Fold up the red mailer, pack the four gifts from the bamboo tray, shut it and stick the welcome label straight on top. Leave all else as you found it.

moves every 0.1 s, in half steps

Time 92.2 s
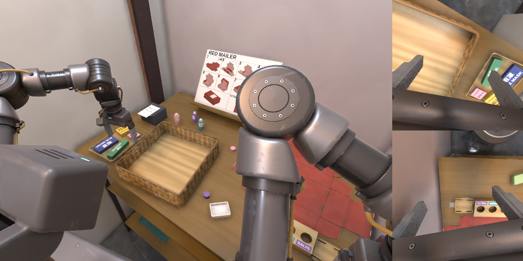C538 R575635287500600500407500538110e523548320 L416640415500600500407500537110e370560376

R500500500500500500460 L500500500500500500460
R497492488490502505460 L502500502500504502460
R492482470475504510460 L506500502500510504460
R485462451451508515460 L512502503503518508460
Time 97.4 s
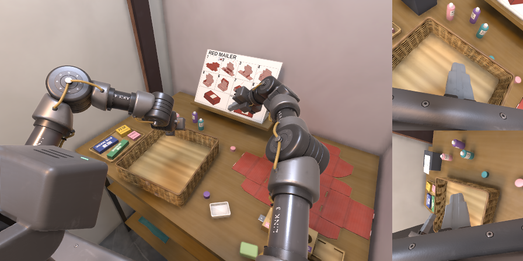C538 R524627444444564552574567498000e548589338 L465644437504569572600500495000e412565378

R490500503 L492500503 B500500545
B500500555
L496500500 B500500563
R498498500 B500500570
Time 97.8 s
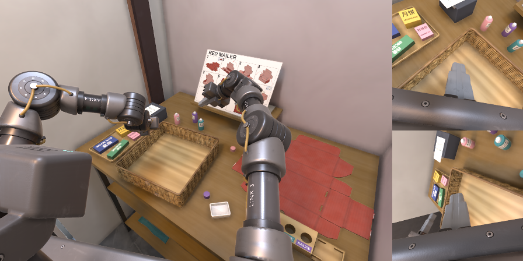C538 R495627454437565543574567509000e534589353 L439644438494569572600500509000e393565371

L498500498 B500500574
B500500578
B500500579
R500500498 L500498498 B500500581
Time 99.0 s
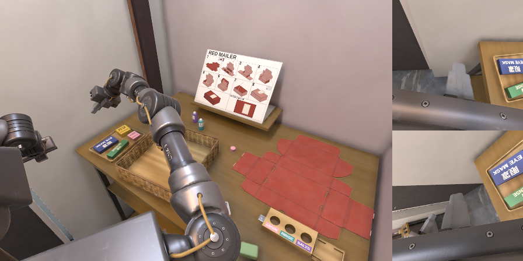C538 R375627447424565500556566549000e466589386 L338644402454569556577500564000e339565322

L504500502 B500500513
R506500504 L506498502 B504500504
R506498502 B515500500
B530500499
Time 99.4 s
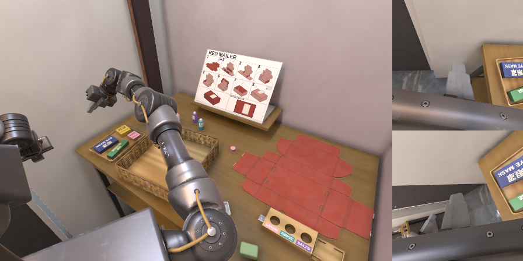C538 R372625449423564499555566550000e462589389 L336643403453569555576500565000e337565322

R496506506500500500500 L495506508 B543500499
B550500499
B552500500
B548500500
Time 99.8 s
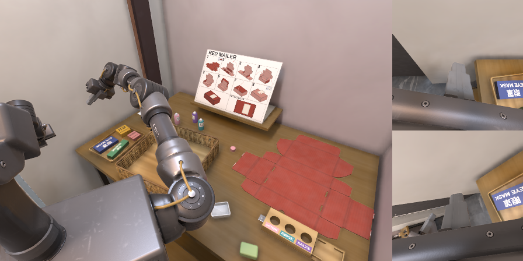C538 R364627468424565499555566550000e455588407 L327644422453570555576500565000e329566341

B537500500
B523500500
B508500499
B501500498
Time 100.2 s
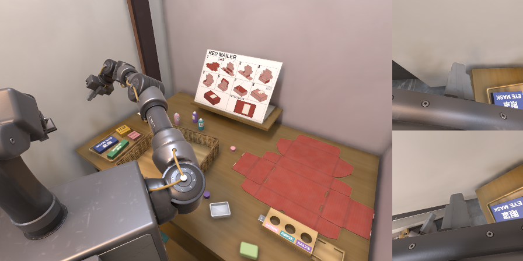C538 R360627478424565499555567550000e450588417 L323644432454570555576500565000e324566351

B499500496
B500500493
B500500490
B500500488
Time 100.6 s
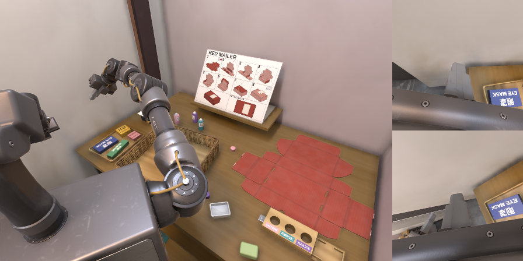C538 R364627479424565501557566549000e453588416 L326644434455569556578500563000e326565352

B500500486
B500500485
B500500484
B500500484
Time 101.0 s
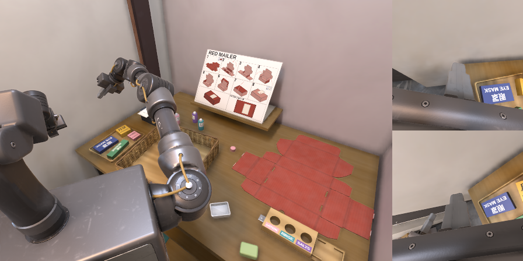C538 R372626481424564504558566547000e458588415 L332644438457569558580500560000e328566357

B500500483
B500500483
B500500483
B500500484
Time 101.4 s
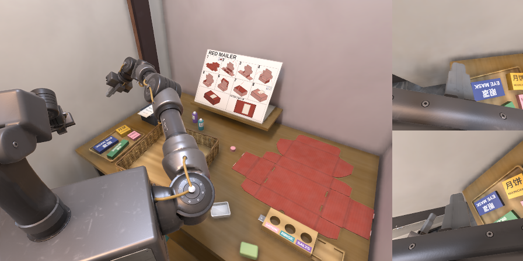C538 R383627484424564508561566543000e464588414 L341644443460569560583500555000e332566362

B500500485
B500500487
B500500489
B500500491
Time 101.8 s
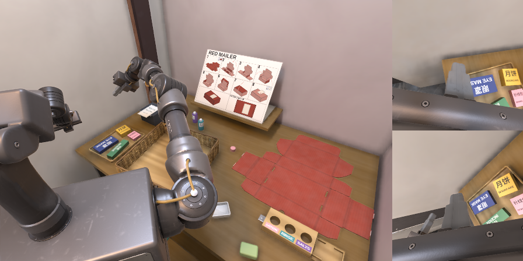C538 R390627486424564511562566541000e469588412 L346644446462569561585500552000e335566366

B500500493
hold
B500500498
hold
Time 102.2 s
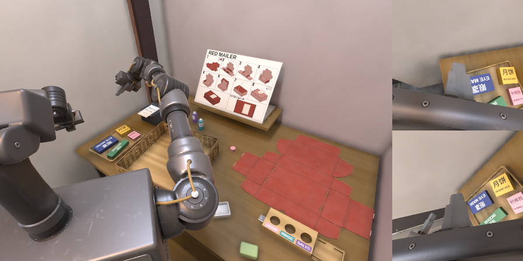C538 R392627486424564511563566540000e471588412 L348644447463569562586500551000e336566367

hold
B500500499
B500500498
B500500497
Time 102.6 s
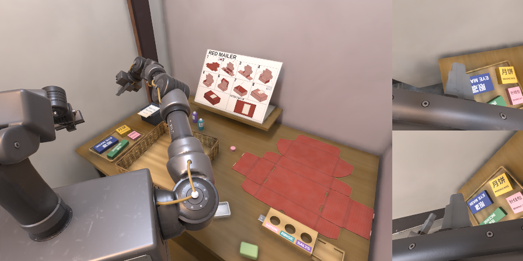C538 R393627486425564512563566540000e471588412 L349644448463569562586500551000e336566368

B500500497
B500500496
B500500495
B500500494
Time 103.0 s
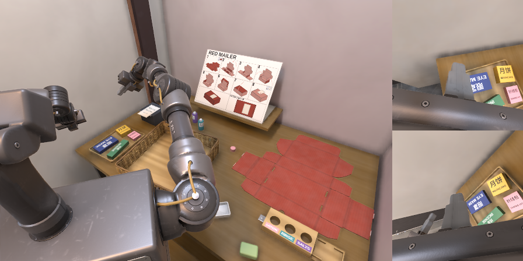C538 R395627487425565513564566539000e473588411 L351644449464569562587500550000e337566369

B500500494
B500500494
B500500494
B500500493
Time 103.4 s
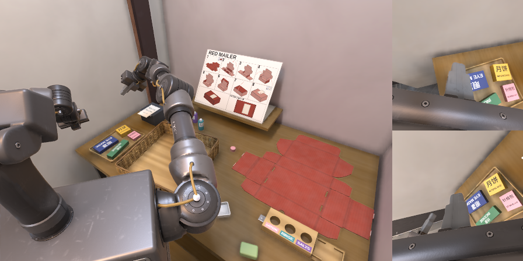C538 R399627487425564514564566538000e475588410 L354644450465569563587500548000e339566370

B500500493
B500500492
B500500492
B500500492
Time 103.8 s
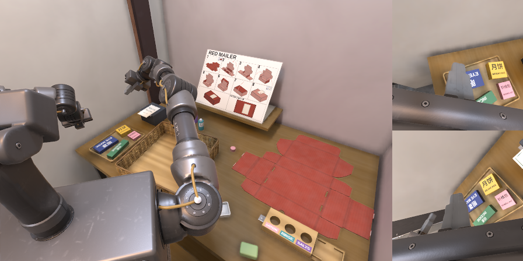C538 R404627488425564516565566537000e478588409 L358644452467569564589500546000e341566373

B500500492
B500500491
B500500491
B500500491
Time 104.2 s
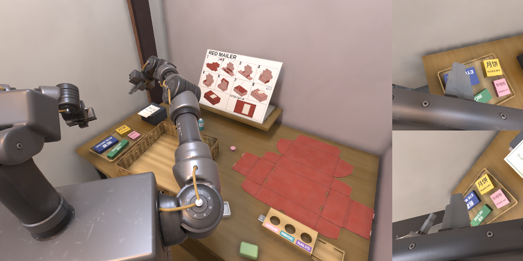C538 R409627489426564518566566535000e481588408 L362644454468569565590500544000e343566375

B500500491
B500500490
B500500491
B500500491
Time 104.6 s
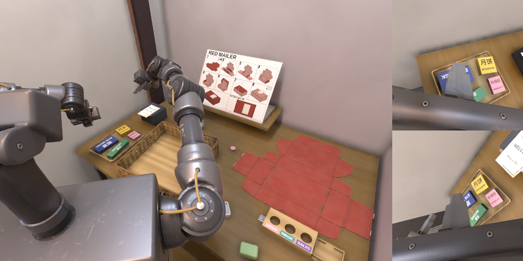C538 R414627489426564520567566533000e484588407 L366644456470569565591500542000e345566377

B500500491
B500500491
B500500491
B500500491
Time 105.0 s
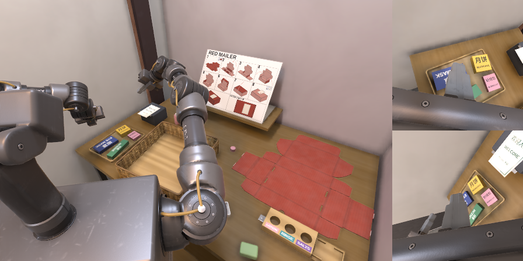C538 R420627490427564522568566531000e487588405 L371644457472569566592500539000e348566379

B500500491
B500500492
B500500493
B500500493
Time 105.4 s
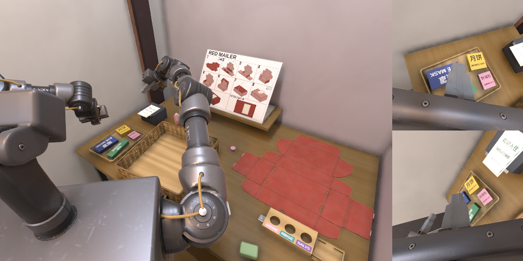C538 R424627490427564523569566530000e490588404 L375644459473569567593500537000e350566382

B500500493
B500500493
B500500494
B500500495
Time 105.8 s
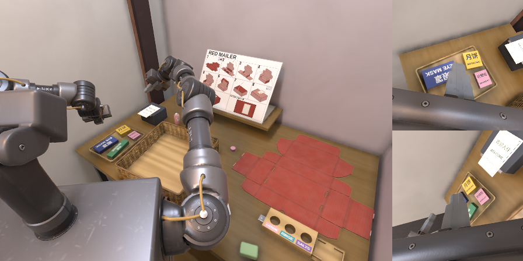C538 R428627490428564525569566528000e492588403 L378644460475569567594500535000e352566383

B500500495
B500500495
B500500496
B500500497
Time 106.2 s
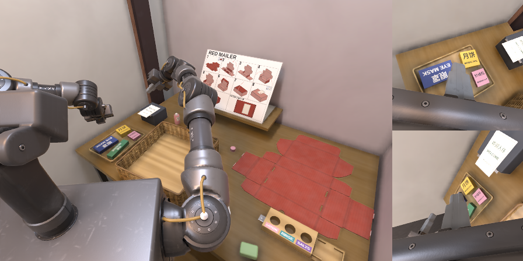C538 R431627490428564526569566528000e494588402 L380644460476569568594500534000e353566384

B500500497
hold
B500500498
hold
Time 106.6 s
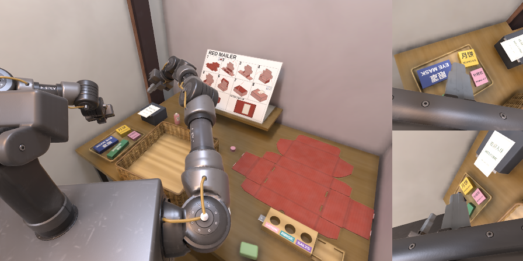C538 R432627490428564526570566527000e495588402 L381644461476569568594500533000e354566385

hold
B500500499
B500500497
B500500494
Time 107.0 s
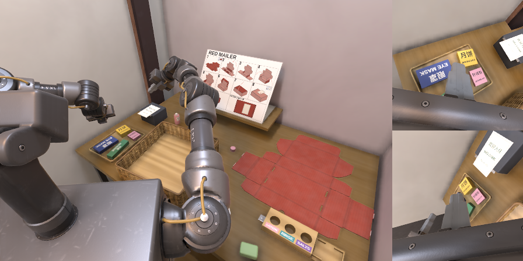C538 R433627490428565527570566527000e495588401 L382644461476569568594500533000e354566385

B500500492
B500500490
B500500488
B500500486
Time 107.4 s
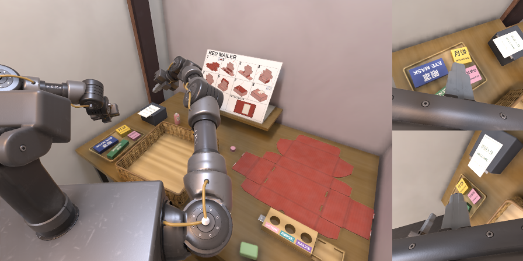C538 R440627490429565529571566525000e498588400 L388644463479569569595500530000e357566387

B500500484
B500500483
B500500483
B500500483
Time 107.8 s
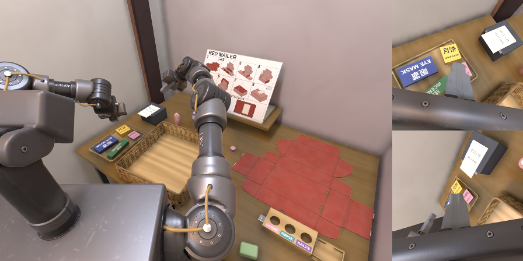C538 R450627489431564532572566521000e504588396 L397644465482569570597500525000e362566391

B500500483
B500500483
B500500483
B500500484
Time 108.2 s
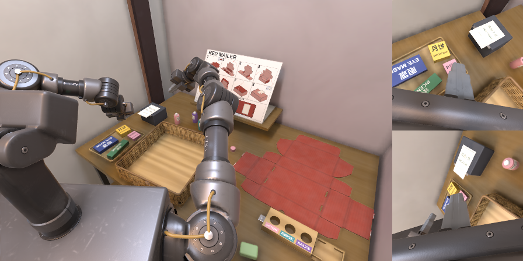C538 R460627488433564536573566517000e509588392 L405644466486569571598500520000e367566394

B500500486
B500500488
B500500489
B500500491
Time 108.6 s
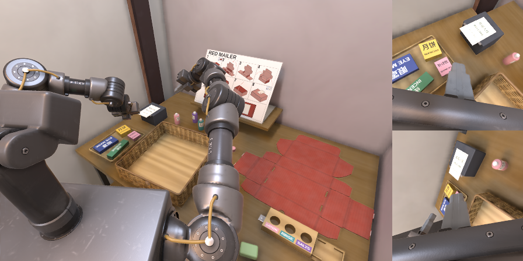C538 R466627487434564538573566515000e513588389 L411644467488569571599500517000e371566397

B500500493
B500500495
hold
B500500495
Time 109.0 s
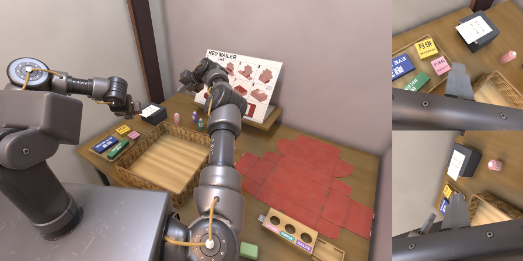C538 R469627487434564539573566514000e514588388 L414644467489569571599500515000e373566398

B500500487
B500500476
R506500500 L506500498 B500500464
B500500454
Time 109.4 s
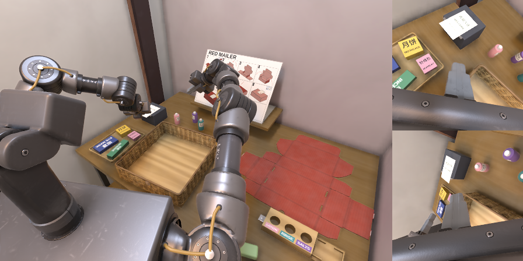C538 R485627483438565544574566508000e521588383 L429644468495569572600500507000e380566401

R506500498 B500500445
L502498500 B500500437
R502498498 L502498500 B500500430
B500500425
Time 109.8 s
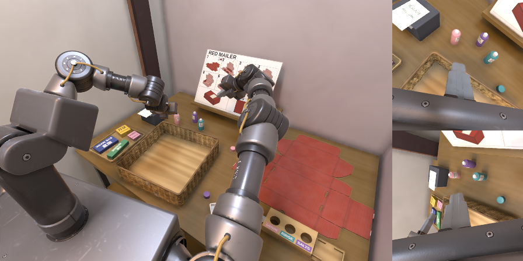C538 R517627471446565554575566495000e537588365 L458644466507569572600500491000e402566409

B500500422
B500500419
R500498498 B500500419
L500498498 B500500420
